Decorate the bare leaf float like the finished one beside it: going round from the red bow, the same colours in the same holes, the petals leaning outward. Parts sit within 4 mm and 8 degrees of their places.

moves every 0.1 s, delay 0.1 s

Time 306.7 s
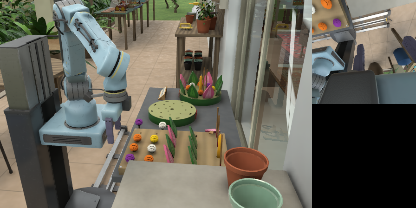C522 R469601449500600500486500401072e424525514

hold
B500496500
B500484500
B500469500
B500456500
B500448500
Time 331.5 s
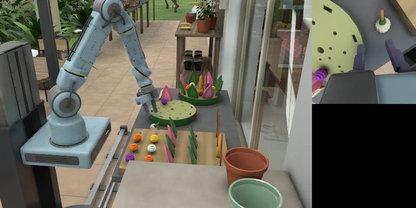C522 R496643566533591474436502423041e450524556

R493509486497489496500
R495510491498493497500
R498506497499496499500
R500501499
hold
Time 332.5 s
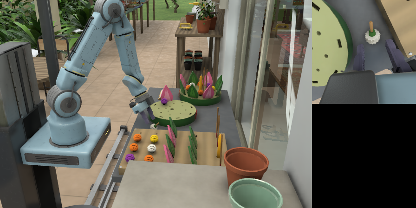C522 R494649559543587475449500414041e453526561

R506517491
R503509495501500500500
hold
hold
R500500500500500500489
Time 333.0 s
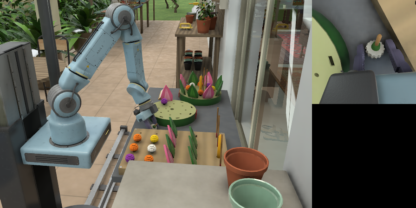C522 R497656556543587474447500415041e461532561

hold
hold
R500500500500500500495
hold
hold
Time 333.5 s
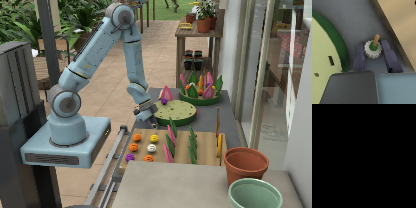C522 R497656556543587474447500415032e461532561

hold
R500494500
R500487500
R500489500
R500496500
hold
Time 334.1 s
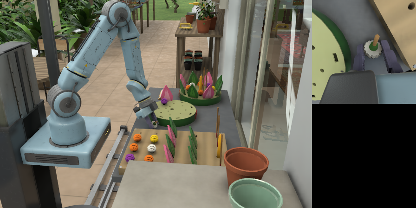C522 R497653556543587474447500415032e458529560

hold
R499500500500500505500
R498501501501499511500
R498500502502499513500e502497488
R497501502503499513500e509498475
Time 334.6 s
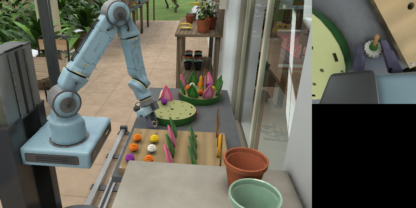C522 R497653556536590475448497415032e457529560

R497501501504499513500
R497500502504498514500e516502464
R497500502504498514500
R497501501505498514500
R496501503507498515500
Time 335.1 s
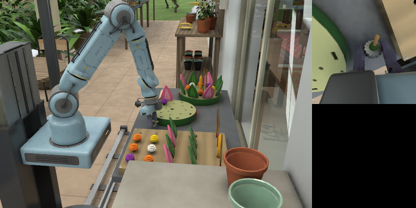C522 R495653557512597481452489413032e464529544

R496500503511498517500e516510463
R496500503514498519500e516513461
R496500504515498519500e519519456
R496502505516498519500e522526452
R496504504515498517500
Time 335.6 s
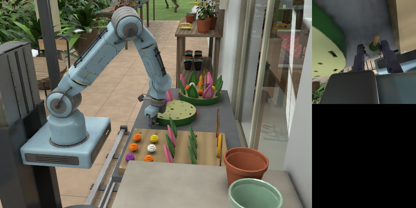C522 R493653559481598502458493410032e473536523

R498509502510499510500
R499511501
R499507501
R500503500
hold
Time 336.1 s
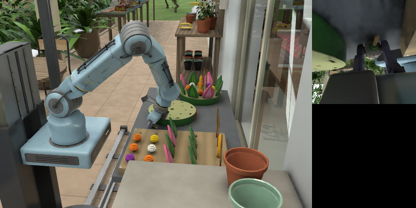C522 R492657560465592516460500408032e480545511

hold
R500500500500500500510
R500500500500500500509
hold
hold
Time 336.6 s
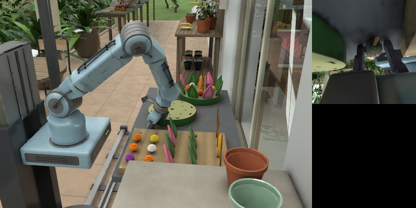C522 R492657560465592516460500408041e480545511

hold
R501499501
R502498502
hold
hold
R500498500
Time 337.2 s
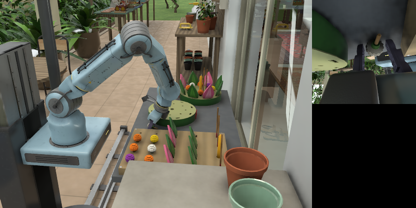C522 R493656561465592516460500408041e480545512

R502488499499500499500
R504479499498501497500
R502483501494502489500
R498493502490504481500
R495497504489505478500
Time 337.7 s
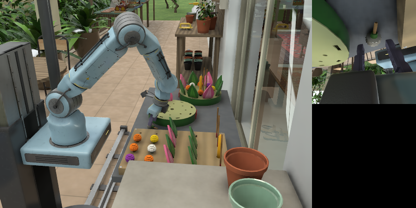C522 R494650561477597510458499409041e474538515

R496497503490504480500e473475542
R497497502491504483500e477483536
R497497502492504485500
R497497502492504486500e479489538
R497496502492504486500e481492536
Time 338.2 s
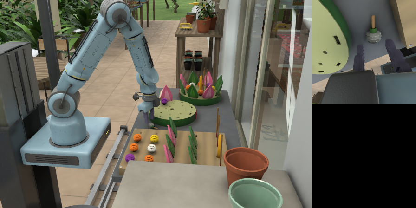C522 R492648562511599493451500413041e460526538

R498497501491504486500e482495535
R496496502490504486500e484498532
R497496502490504486500e486501529
R498496502491503485500e489503527
R497498502491503486500e495505523
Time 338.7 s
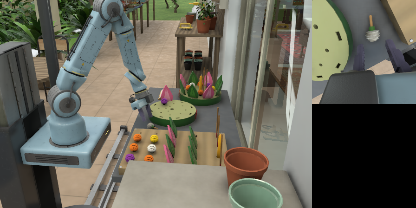C522 R490646563535590475445499417041e451524556

R498502502493503488500
R499506502495502491500
R499504501
hold
hold
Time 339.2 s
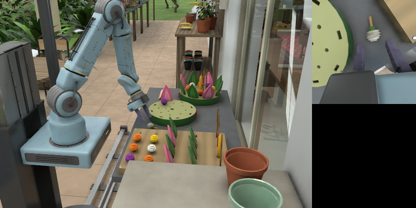C522 R489647564548581466442500419041e450527566

hold
R506510495499501500500
R511520489
R512522487500500501500
R508517488
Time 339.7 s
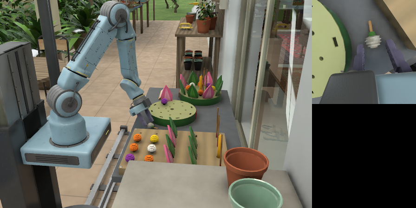C522 R492653561547581465441499419041e455531567

R504510493
R501504498
hold
hold
R500500500500500500489
hold
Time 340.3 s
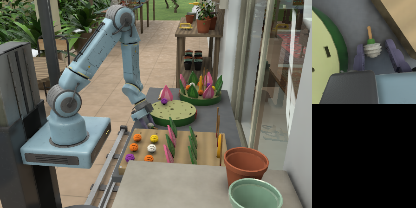C522 R494656558547581465441499419041e461535567

hold
hold
R500499500
R500494500
R500488500
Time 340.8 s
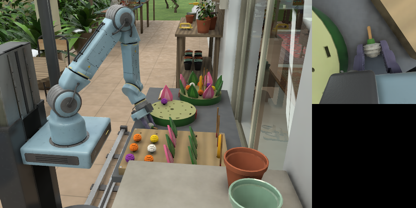C522 R494656558547581465441499419031e460534567

R500485500
R500487500
R501493500
R500498500
hold
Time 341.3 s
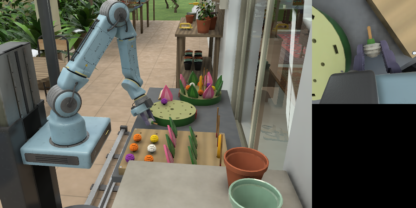C522 R494650558547581465441499419031e456530564

hold
hold
R502488502501500501500
R504477504502500503500
R508477508505500507500e487484475
R513483514508500511500e499489467
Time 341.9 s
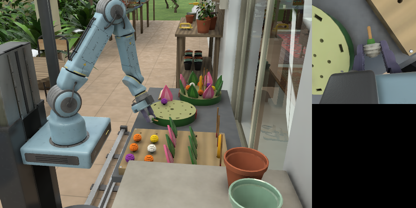C522 R494645559546582466441500419031e451526561

R516485516510500513500e507494464
R517489518511500515500e514500466
R518494520512500517500e522507469
R519498521513500518500e528513470
R518498521513500517500e531518471
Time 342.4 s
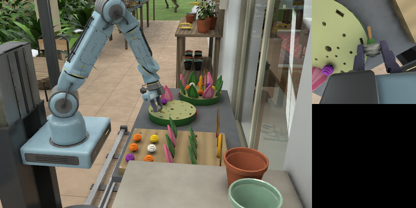C522 R503638568522596483441499419031e456524543

R521498525515500519500e538526469
R526496530518500524500
R530494533521500528500
R529494534521500528500
R527494532520500526500
